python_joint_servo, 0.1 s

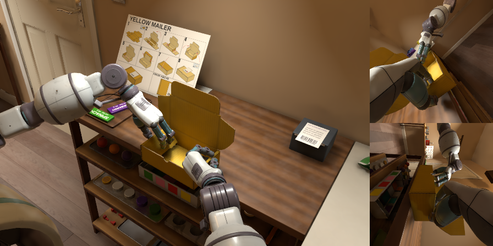R joints 50 48 -41 115 42 -18 -50, 743 -112 901, 89 12 -44, 1 96 28, 0, tips 16 49 152, 30 70 155, 5 68 155. L joints 68 35 -38 95 85 -73 -60, 739 96 886, 20 -17 -97, 5 99 -16, 38, tips 22 -31 153, 29 -90 155, 6 -89 154. Torso joints 446. Base. Camera 57 -507 1624, 66 47 -59, 59 -81 1
right.servo_j([0.877, 0.842, -0.720, 2.011, 0.733, -0.317, -0.873])
right.gripper.move(0.000)
right.move_thumb(0.016, 0.049, 0.152)
right.move_index(0.030, 0.070, 0.155)
right.move_middle(0.005, 0.068, 0.155)
left.servo_j([1.192, 0.618, -0.661, 1.664, 1.480, -1.280, -1.046])
left.gripper.move(0.038)
left.move_thumb(0.022, -0.031, 0.153)
left.move_index(0.029, -0.090, 0.155)
left.move_middle(0.006, -0.089, 0.154)
torso.move(0.446)
base.move(0.000, 0.000, 0.000)

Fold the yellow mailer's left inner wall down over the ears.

right.servo_j([0.879, 0.839, -0.725, 2.004, 0.734, -0.324, -0.873])
right.move_thumb(0.024, 0.072, 0.142)
right.move_index(0.029, 0.051, 0.148)
right.move_middle(0.007, 0.058, 0.150)
left.servo_j([1.227, 0.615, -0.706, 1.669, 1.413, -1.315, -1.007])
left.gripper.move(0.032)
left.move_thumb(0.022, -0.034, 0.152)
left.move_index(0.029, -0.086, 0.154)
left.move_middle(0.006, -0.086, 0.154)
